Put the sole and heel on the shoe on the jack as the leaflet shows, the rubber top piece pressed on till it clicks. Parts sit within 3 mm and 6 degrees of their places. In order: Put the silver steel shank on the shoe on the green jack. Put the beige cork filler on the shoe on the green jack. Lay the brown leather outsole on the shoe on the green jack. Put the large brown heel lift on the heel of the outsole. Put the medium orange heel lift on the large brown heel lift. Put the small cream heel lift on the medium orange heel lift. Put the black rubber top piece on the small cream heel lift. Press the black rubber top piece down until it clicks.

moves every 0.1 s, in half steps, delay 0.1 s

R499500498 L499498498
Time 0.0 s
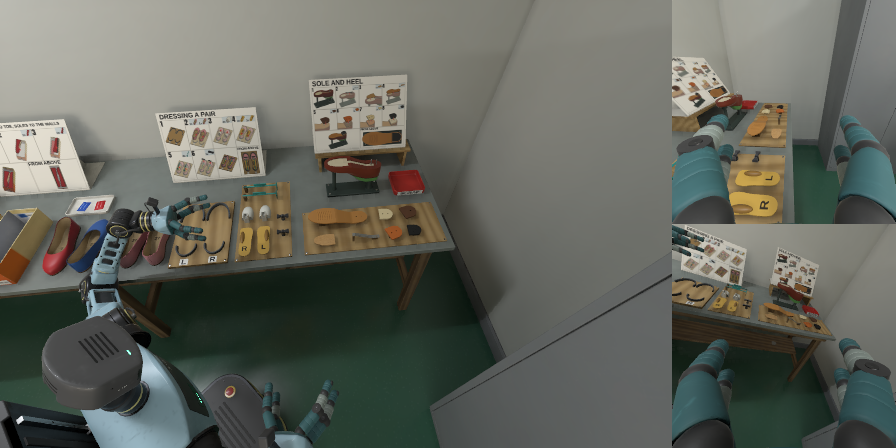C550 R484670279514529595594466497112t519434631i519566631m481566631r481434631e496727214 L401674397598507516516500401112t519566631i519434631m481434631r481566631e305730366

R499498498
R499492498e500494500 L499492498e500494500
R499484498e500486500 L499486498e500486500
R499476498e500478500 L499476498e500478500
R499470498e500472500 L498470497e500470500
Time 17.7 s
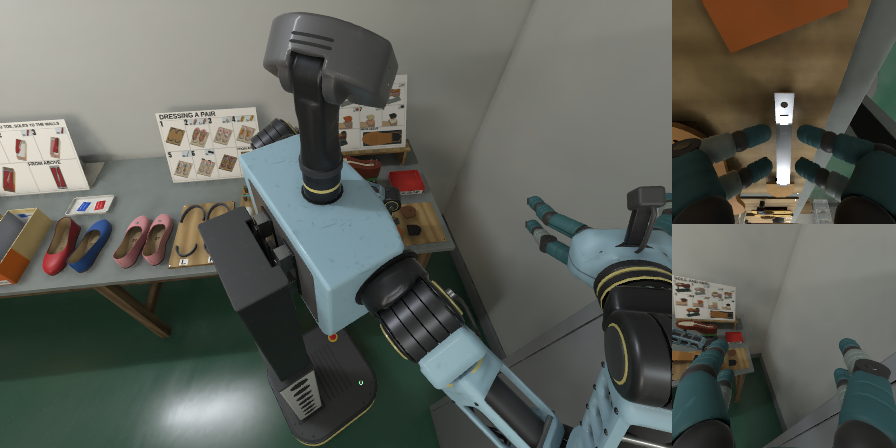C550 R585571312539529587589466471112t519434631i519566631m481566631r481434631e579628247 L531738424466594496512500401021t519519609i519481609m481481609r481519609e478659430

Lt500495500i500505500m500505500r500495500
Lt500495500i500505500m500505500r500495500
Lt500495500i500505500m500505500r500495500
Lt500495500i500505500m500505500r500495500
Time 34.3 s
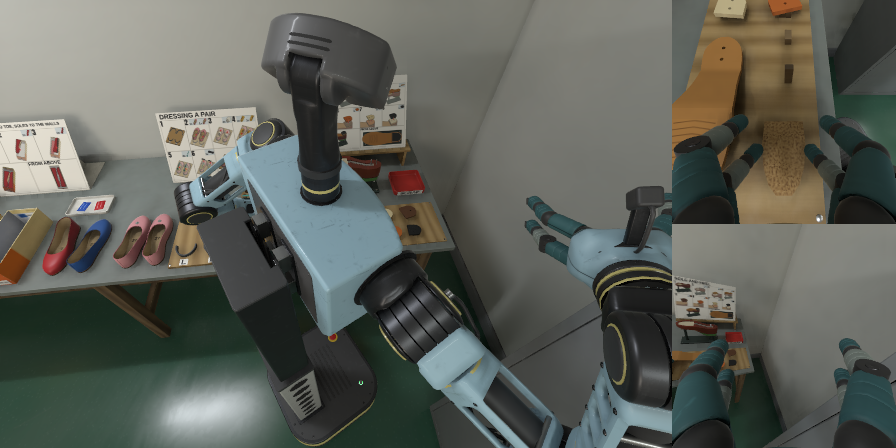C550 R585571312540529587589466471112t519434631i519566631m481566631r481434631e579628247 L496729422558581507511500401074t519545631i519455631m481468633r481531633e412641382

L525412564501500493500e491490531
L534410583500500491500e497502548
L539412597501500488500e510522544
L540416600502500486500e518530547
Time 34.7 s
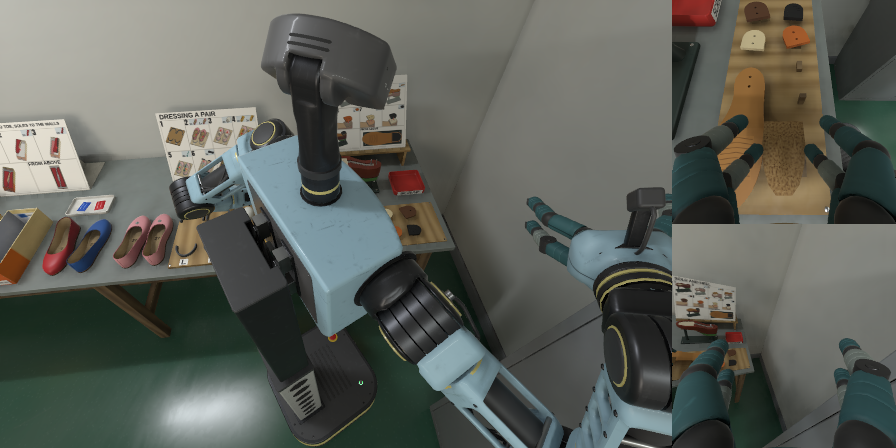C550 R585571312540529587589466471112t519434631i519566631m481566631r481434631e579628247 L499714431560579507511500401074t519545631i519455631m481469633r481531633e410639386

L540416603502502486500e521528556
L539418601502502486500e521520570
L538420604502500486500
L531428609502500486500
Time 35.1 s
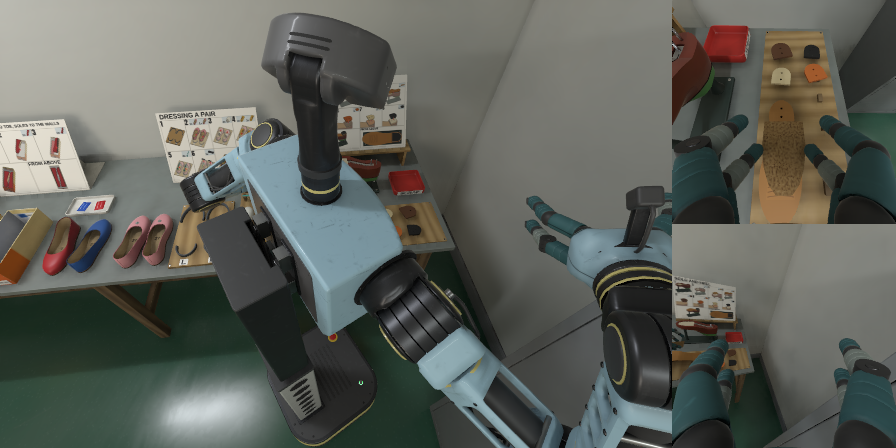C550 R585571312539529587589466471112t519434631i519566631m481566631r481434631e579628247 L506699449566575507510499401074t519545631i519455631m481469633r481531633e413644396

L522436618502500486500
L508450625502500486500
L496464629502498486500
L489480623504498489500
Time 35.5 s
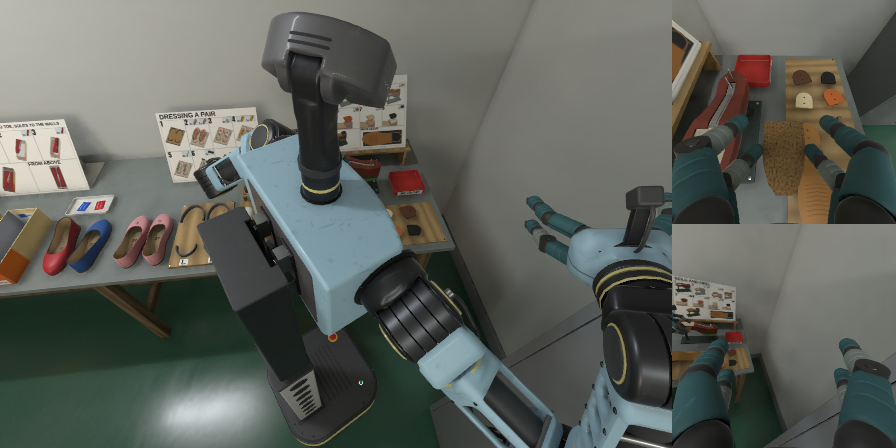C550 R585571312539529587589466471112t519434631i519566631m481566631r481434631e579628247 L510688469572569506510499400074t519545631i519455631m481469633r481531633e418645410

L484494613
L485510588
L488522562502498499500
L492526533
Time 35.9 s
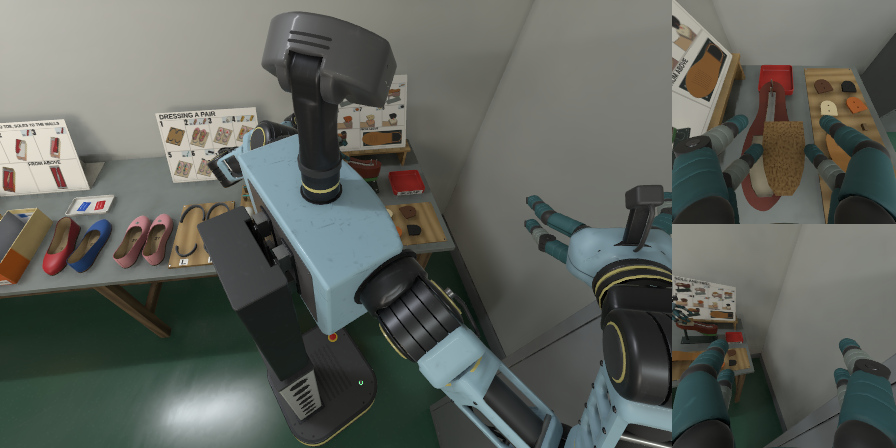C550 R585571312539529587589466471112t519434631i519566631m481566631r481434631e579628247 L509686489576565507510499400074t519545631i519455631m481469633r481531633e424646422

L495522512
L496514502
hold
hold
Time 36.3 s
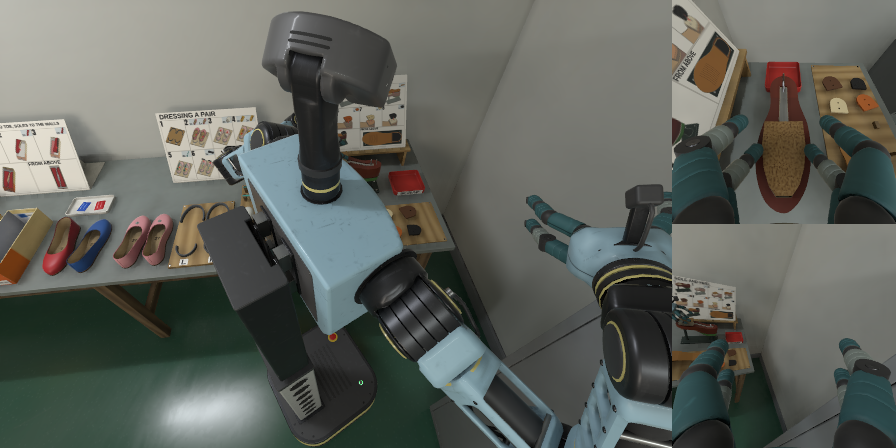C550 R585571312539529587589466471112t519434631i519566631m481566631r481434631e579628247 L508690494576565508511500401074t519545631i519455631m481469633r481531633e427646424

hold
L499500498
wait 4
L498498496
hold
L498498496
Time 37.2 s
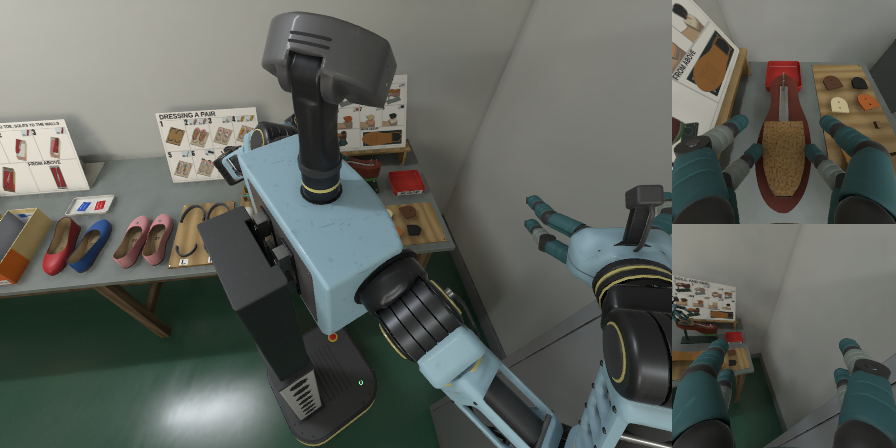C550 R585571312539529587589466471112t519434631i519566631m481566631r481434631e579628247 L508690494576565508511500401074t519545631i519455631m481469633r481531633e427646424

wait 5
L497502499500502500500
L497504499
L497506499
L497506499
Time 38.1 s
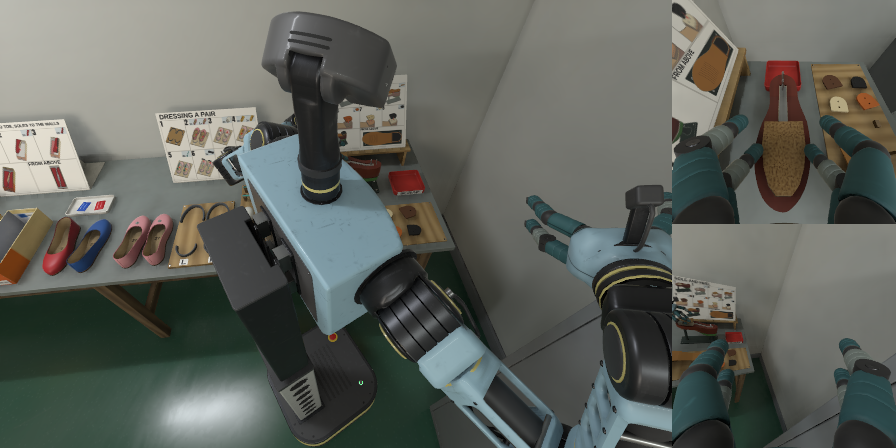C550 R585571312539529587589466471112t519434631i519566631m481566631r481434631e579628247 L507690493576565508510500401074t519545631i519455631m481469633r481531633e427647424

L499508498
L499508498
L499510498
L499510498
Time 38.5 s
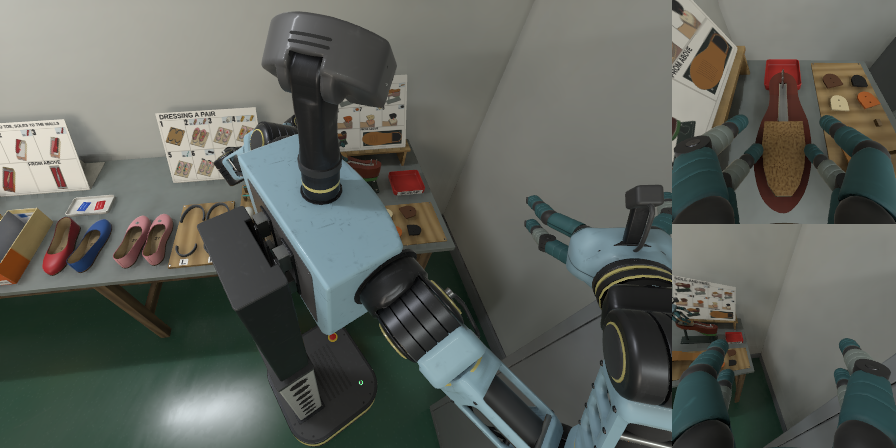C550 R585571312539529587589466471112t519434631i519566631m481566631r481434631e579628247 L507692493576565507510500400074t519545631i519455631m481469633r481531633e427647424

L497506499
L495502498
hold
hold
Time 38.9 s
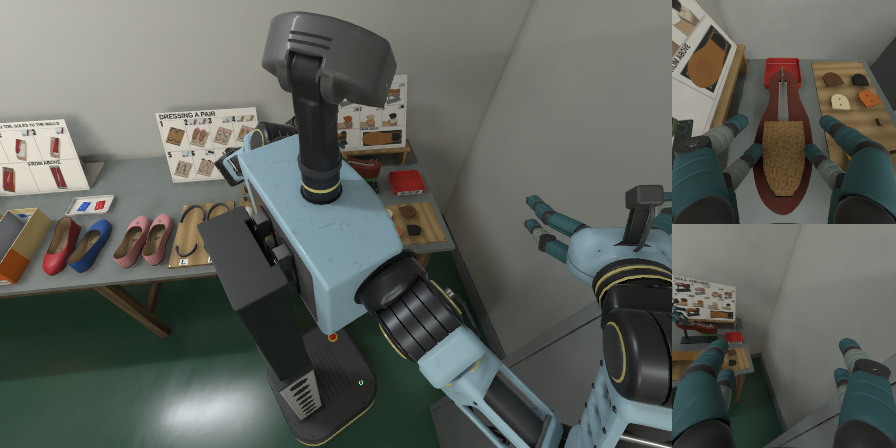C550 R585571312539529587589466471112t519434631i519566631m481566631r481434631e579628247 L507693493576565507510500400074t519545631i519455631m481469633r481531633e427647424

hold
hold
Lm500503500r500497500
Lm500501500r500501500
Lt500502500i500498500m500498500r500502500
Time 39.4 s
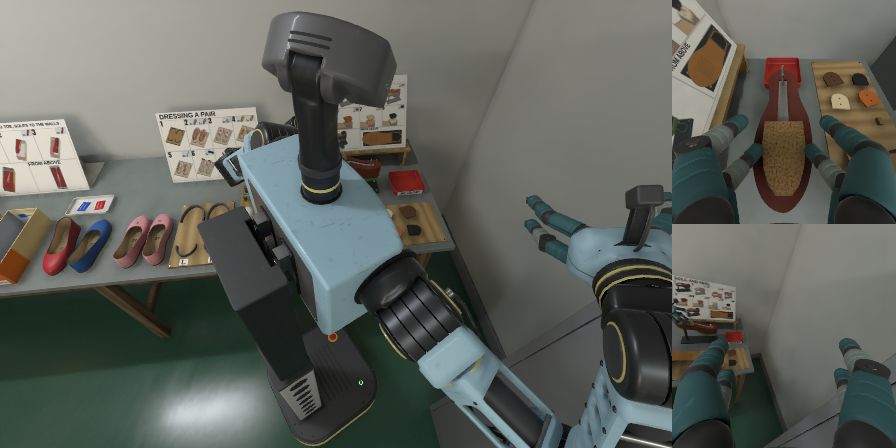C550 R585571312539529587589466471112t519434631i519566631m481566631r481434631e579628247 L507693493576565507510500400074t519545631i519455631m481468633r481532633e427647423

Lt500503500i500496500m500497500r500503500
hold
Lm500495500r500505500
Lt500501500i500499500m500491500r500509500
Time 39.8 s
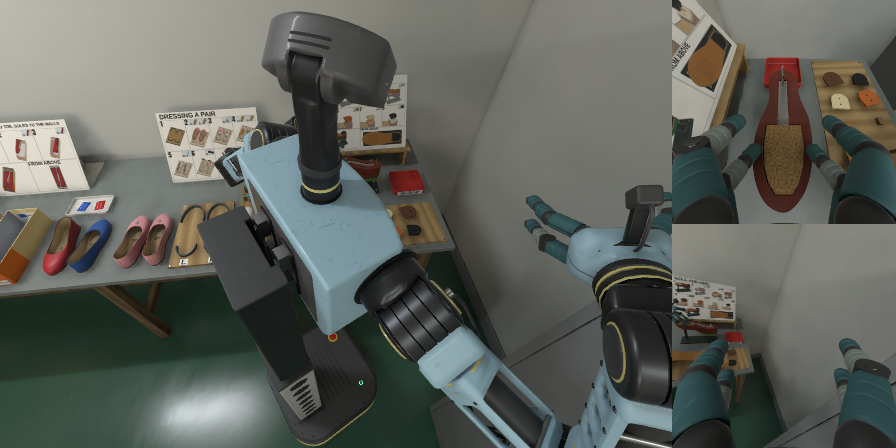C550 R585571312539529587589466471112t519434631i519566631m481566631r481434631e579628247 L507693493576565507510500400079t519547631i519452631m481466633r481534633e427647423

Lm500489499r500510499
Lm500491499r500509499
Lm500493499r500507499
Lm500496499r500504499
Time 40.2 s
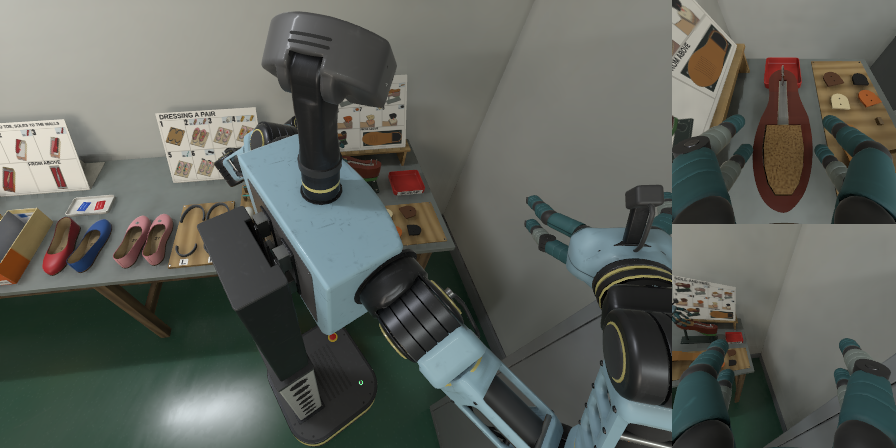C550 R585571312539529587589466471112t519434631i519566631m481566631r481434631e579628247 L507693493576565507510500400080t519548631i519451631m481455632r481545632e427647423

Lm500497499r500503499
hold
hold
L498486492
L497474481
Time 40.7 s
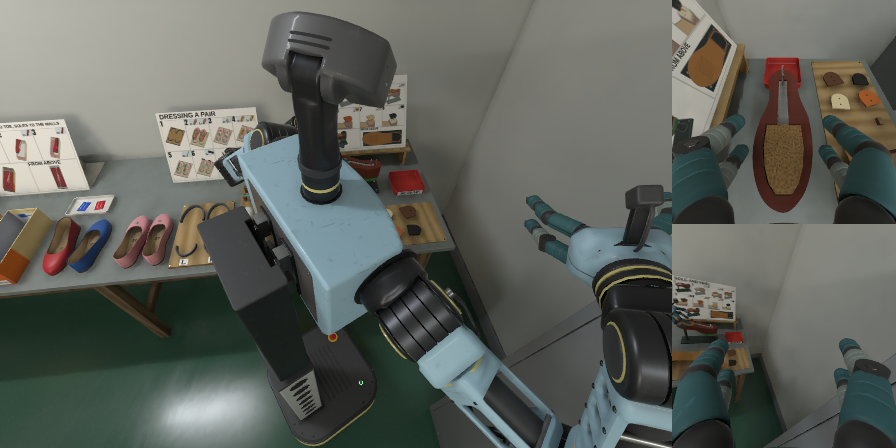C550 R585571312539529587589466471112t519434631i519566631m481566631r481434631e579628247 L507693493576565507510500400080t519548631i519451631m481452631r481548631e427647423

L498472454
L497482426501500502500
L497492399500500504500
L496500384500500504500e459498420
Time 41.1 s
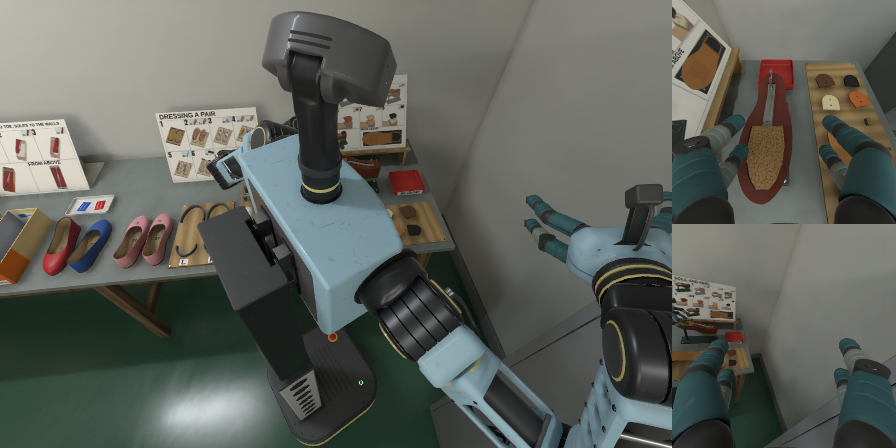C550 R585571313540529587589466471112t519434631i519566631m481566631r481434631e579628247 L507690485575566508510500401080t519548631i519451631m481452631r481548631e423646419

L495514377498500505500e463498416
L495530380498500505500e469498415
L496550388498500505500
L496570402498500505500
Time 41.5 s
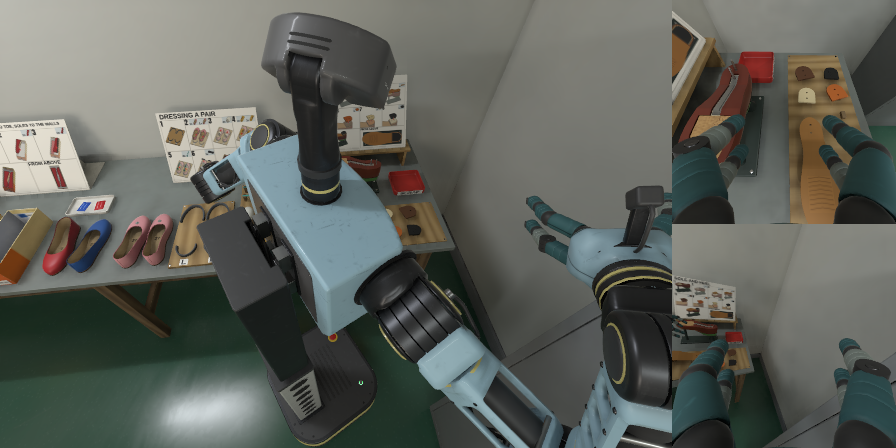C550 R585571312540529587589466471112t519434631i519566631m481566631r481434631e579628247 L506693464572568509511501401080t519548631i519451631m481452631r481548631e416646405

L497584417498500505500
L498590432498500505500
L499584452498500505500
L498574470
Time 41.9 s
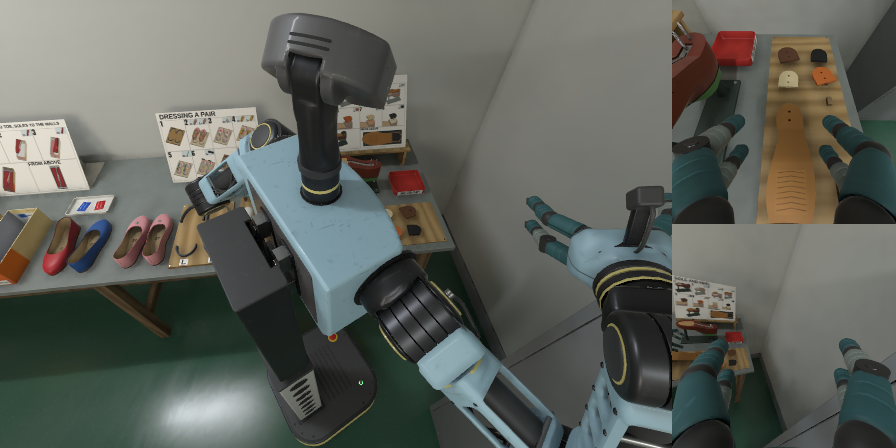C550 R585571312540529587589466471112t519434631i519566631m481566631r481434631e579628247 L506707450570571509512501401080t519548631i519451631m481452631r481548631e415647394

L497558486
L497544495
hold
L498510501
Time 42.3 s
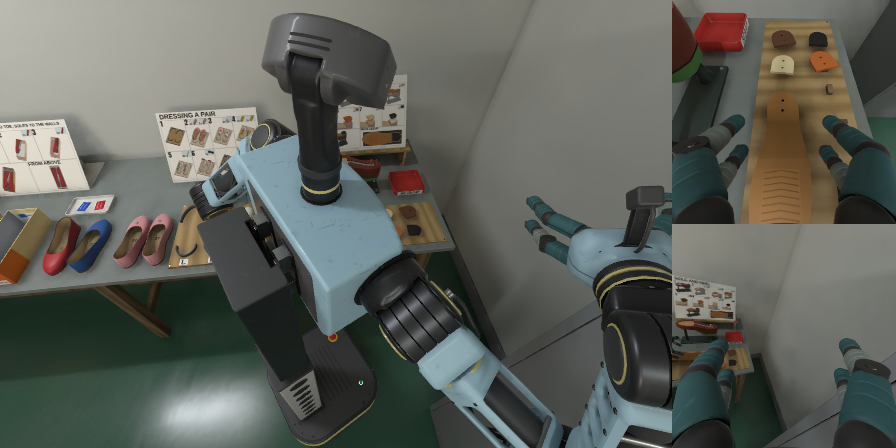C550 R585571312539529587589466471112t519434631i519566631m481566631r481434631e579628247 L506717447569572508512500401080t519548631i519451631m481452631r481548631e417649392

hold
hold
L500500500
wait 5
L499500503
hold
hold
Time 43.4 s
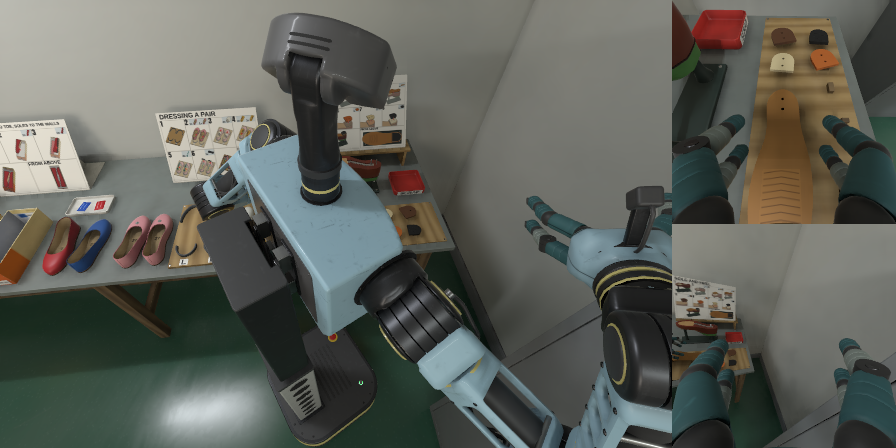C550 R585571312539529587589466471112t519434631i519566631m481566631r481434631e579628247 L506718447569572508512500401080t519548631i519451631m481452631r481548631e418650393

hold
hold
L500514500
L502528499
L502540499501500502500e517518498
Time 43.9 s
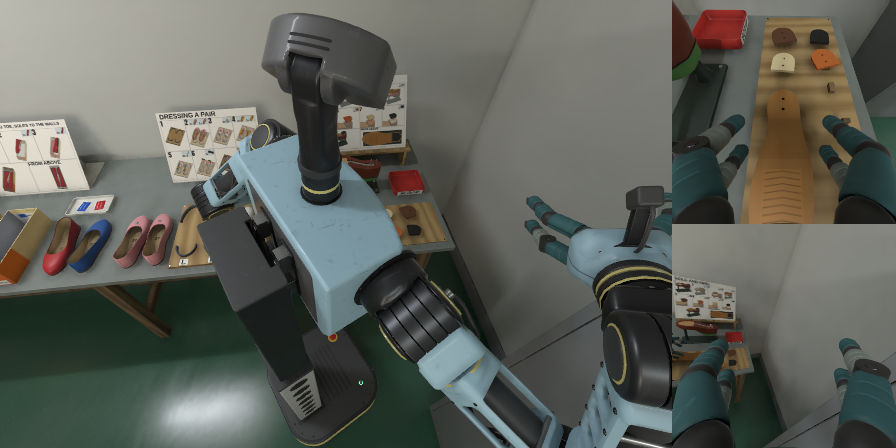C550 R585571312539529587589466471112t519434631i519566631m481566631r481434631e579628247 L506718448569572508512500401080t519548631i519451631m481452631r481548631e418650393

L502542499
L500536500
L499526498
hold
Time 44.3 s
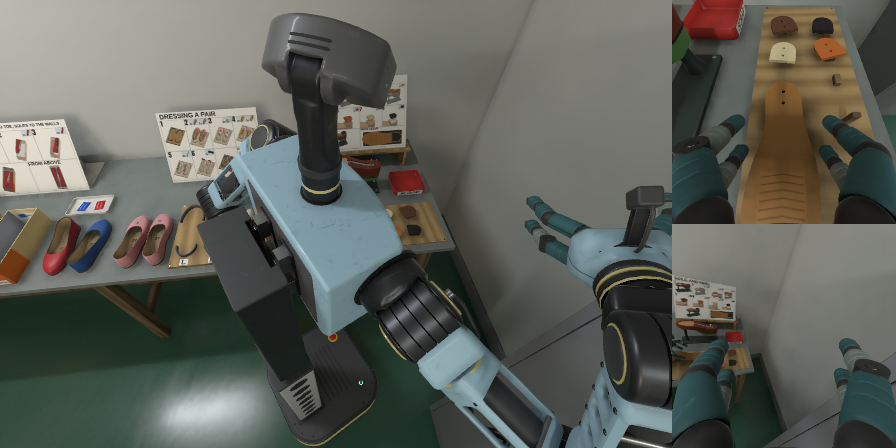C550 R585571312539529587589466471112t519434631i519566631m481566631r481434631e579628247 L506725448569572508511500401080t519548631i519451631m481452631r481548631e421653393

hold
hold
L498500501
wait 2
Lm500517500r500484500
Lr500482500
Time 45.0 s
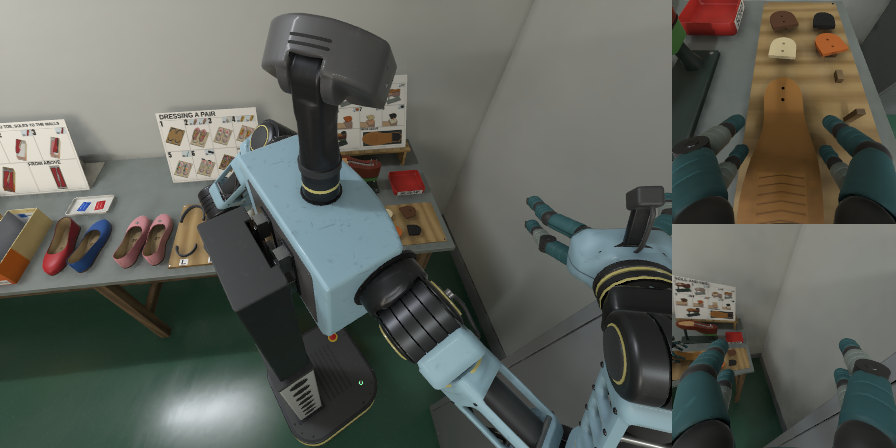C550 R585571312539529587589466471112t519434631i519566631m481566631r481434631e579628247 L506727448569572508512501401080t519548631i519451631m481452631r481548631e421653393

Lm500516500r500483500
Lm500516499r500482499
Lm500517499
hold
Lm500518498
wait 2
L500490500
L500476500
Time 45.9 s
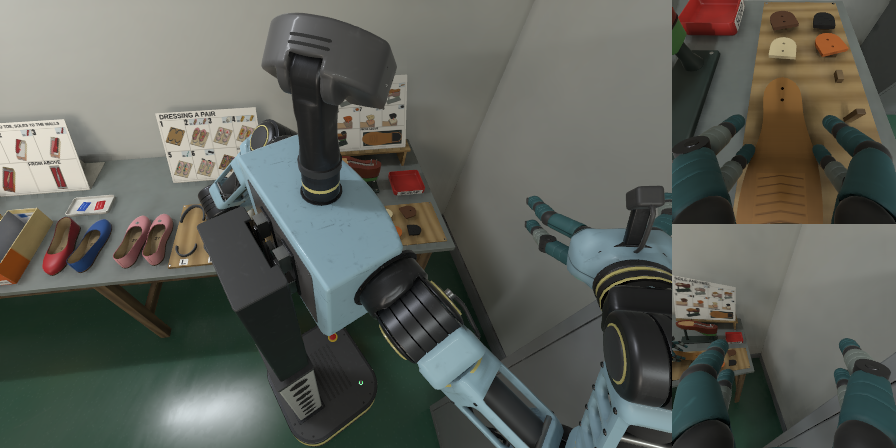C550 R585571312539529587589466471112t519434631i519566631m481566631r481434631e579628247 L506727448569572508512501401080t519548631i519451631m481460632r481540632e421653393

L499456503
L501436506
L506414517
L511400532e484480521
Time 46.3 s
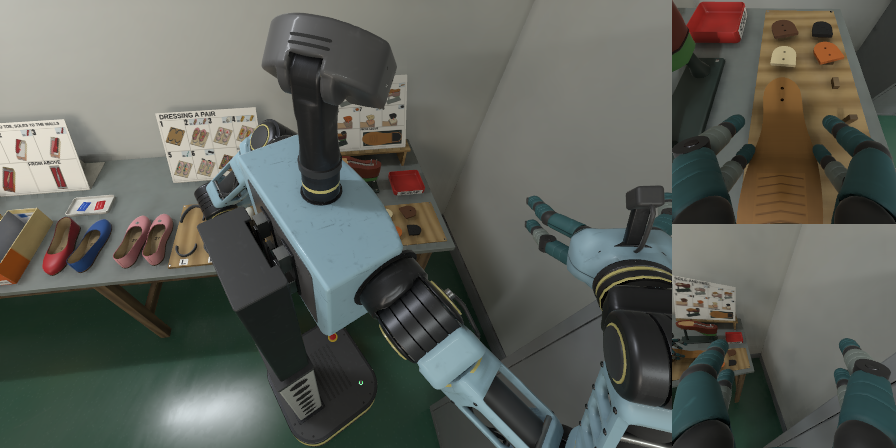C550 R585571312540529587589466471112t519434631i519566631m481566631r481434631e579628247 L506721448568572508512501401080t519548631i519451631m481460632r481540632e419651393

L515392544e490484534
L519390553e495488545
L521394561499502498500e503490556
L525400568
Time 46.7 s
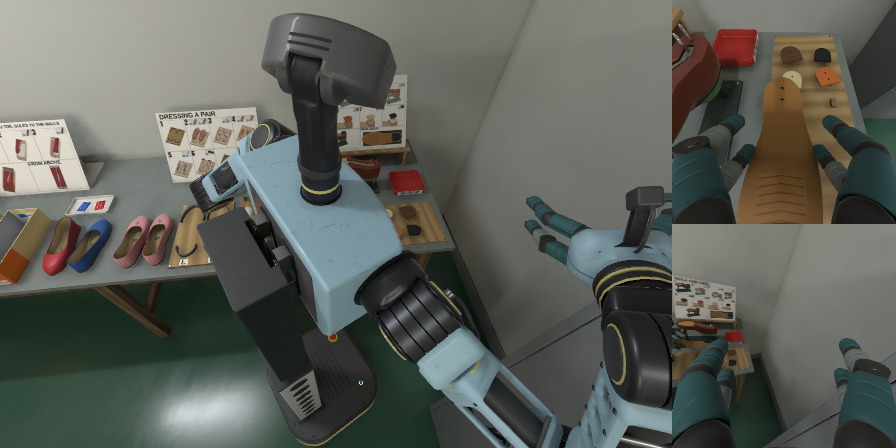C550 R585571312540529587589466471112t519434631i519566631m481566631r481434631e579628247 L508702455568572508512501401080t519548631i519451631m481460632r481541632e416648399

L529414582
L533430595
L537452607
L538470613
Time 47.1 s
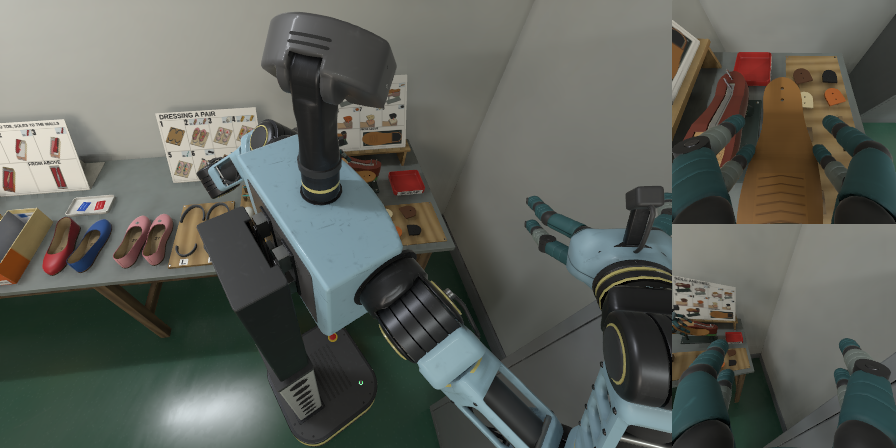C550 R585571312540529587589466471112t519434631i519566631m481566631r481434631e579628247 L513687468569572507511500401080t519548631i519451631m481460632r481541632e420646412

L536486609
L533498600
L525510577
L515520553
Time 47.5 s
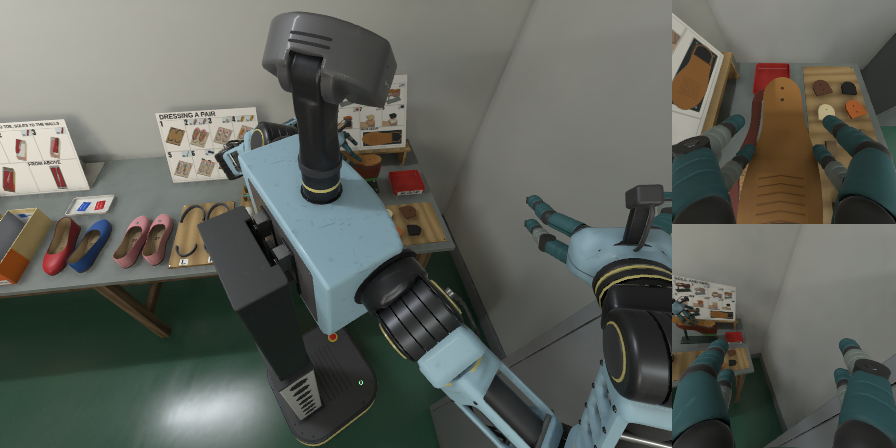C550 R585571312539529587589466471112t519434631i519566631m481566631r481434631e579628247 L520684487569572506510499401080t519548631i519451631m481460632r481541632e429644429

L507524528
L502522508
L500514500
hold
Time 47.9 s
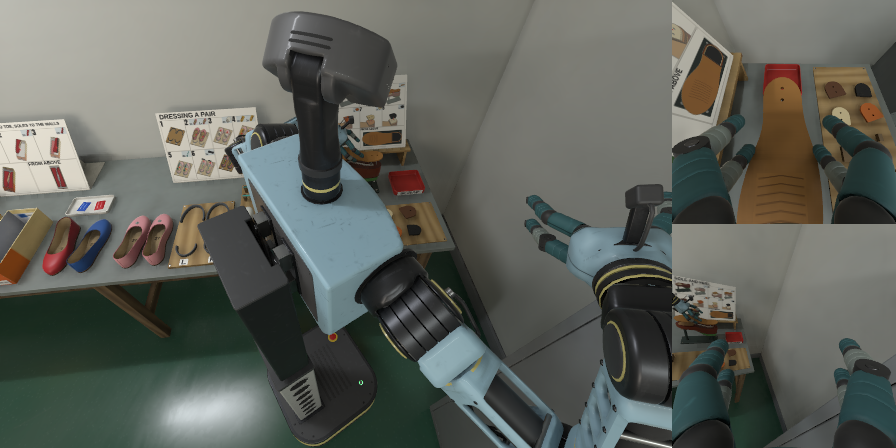C550 R585571312539529587589466471112t519434631i519566631m481566631r481434631e579628247 L522687495569572507511500401080t519548631i519451631m481460632r481541632e433644433

hold
hold
hold
hold
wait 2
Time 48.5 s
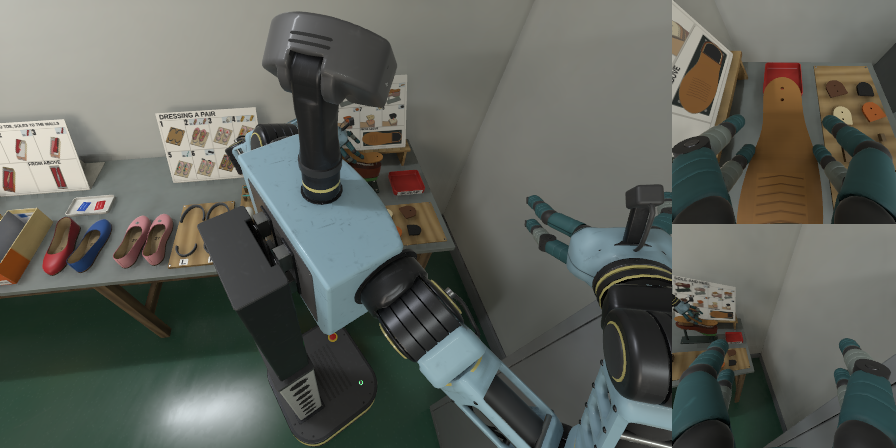C550 R585571312539529587589466471112t519434631i519566631m481566631r481434631e579628247 L522688495569572507511500401080t519548631i519451631m481460632r481541632e434644433

hold
L496496497
hold
hold
L498498496
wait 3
L499502498501500502500
L499506498502500504500
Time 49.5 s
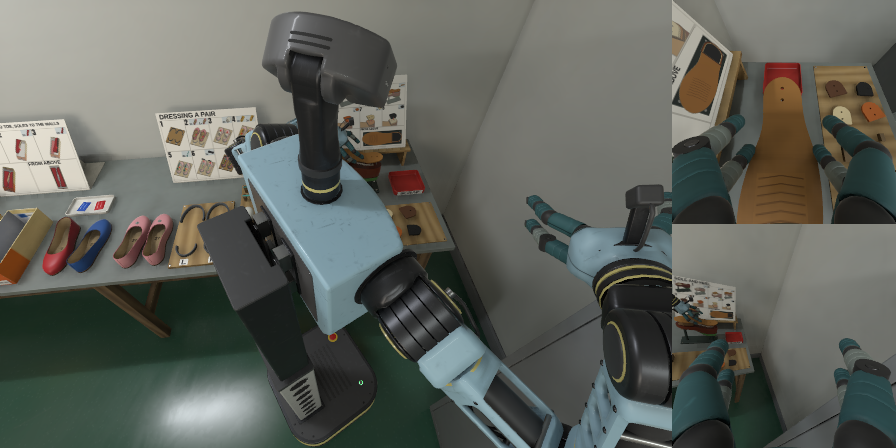C550 R585571312539529587589466471112t519434631i519566631m481566631r481434631e579628247 L522688494569572508511500401080t519548631i519451631m481460632r481541632e433644433

L500508500
L500508500
L499508498
L498508496
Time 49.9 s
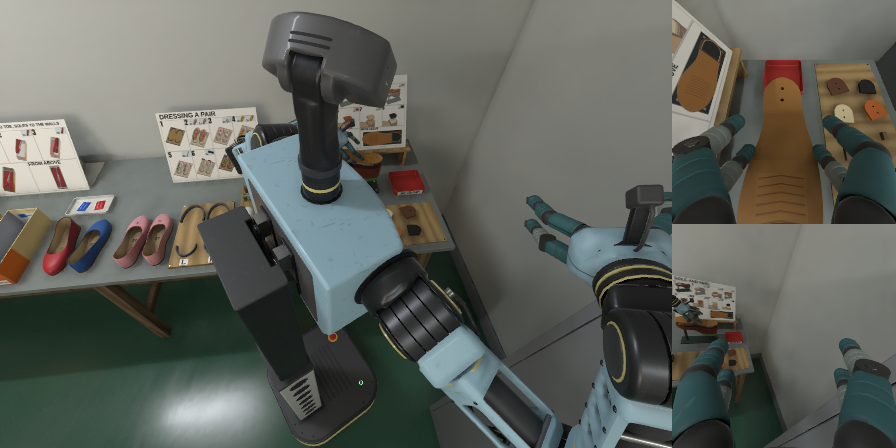C550 R585571312539529587589466471112t519434631i519566631m481566631r481434631e579628247 L522690495568573508511501401080t519548631i519451631m481460632r481541632e434644433

L498510496
L499512498
L499514498
L499516498
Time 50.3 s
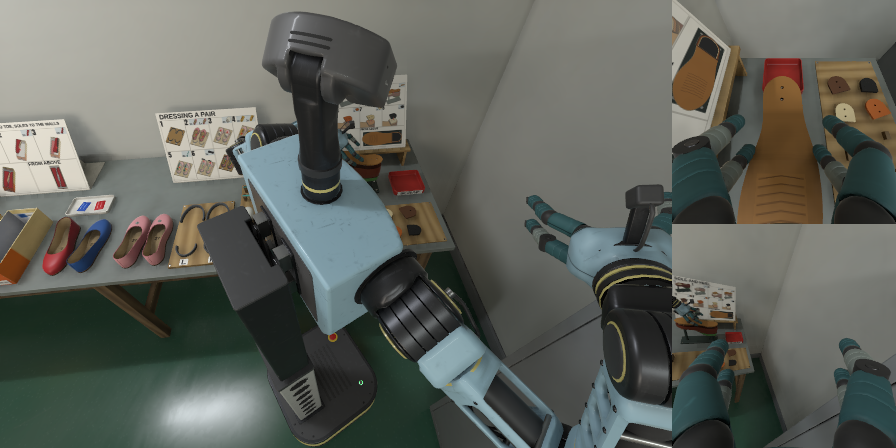C550 R585571312539529587589466471112t519434631i519566631m481566631r481434631e579628247 L522692494568573508511501401080t519548631i519451631m481460631r481541632e434645433

L499518498
L499518498
L499514498
L499512498
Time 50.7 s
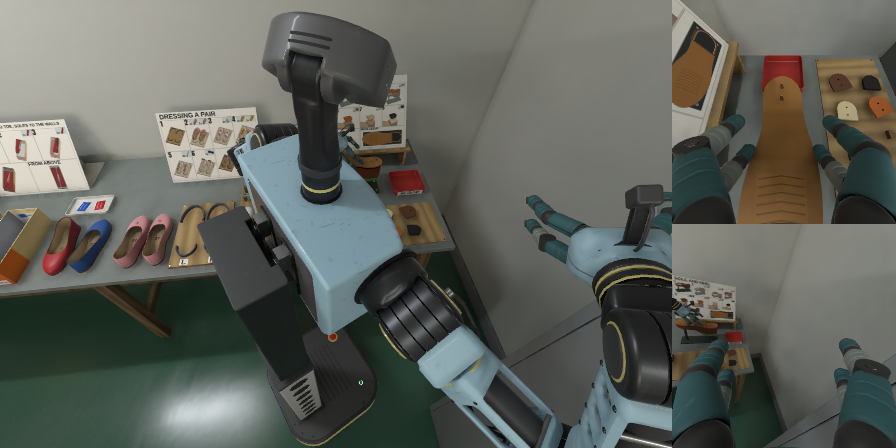C550 R585571312539529587589466471112t519434631i519566631m481566631r481434631e579628247 L522695494568573508511501401080t519548631i519451631m481460631r481541632e435646433

hold
hold
hold
Lm500513499r500487499
Lm500504500r500496500
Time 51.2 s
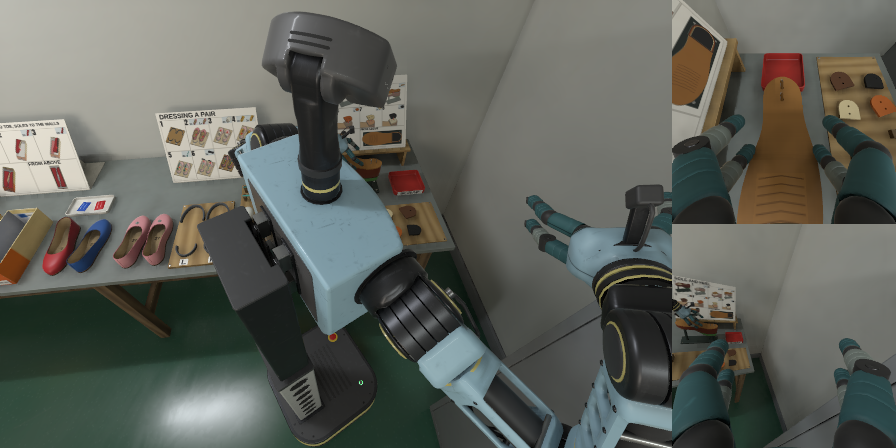C550 R585571312539529587589466471112t519434631i519566631m481566631r481434631e579628247 L522697494568573508511501401080t519548631i519451631m481459631r481541632e435646432

Lt500501500i500499500m500499500r500501500
Lt500504500i500496500m500497500r500503500
Lt500502500i500498500m500497500r500503500
hold
Lm500495500r500505500
Lm500494500r500506500
Lt500501500m500494500r500505499
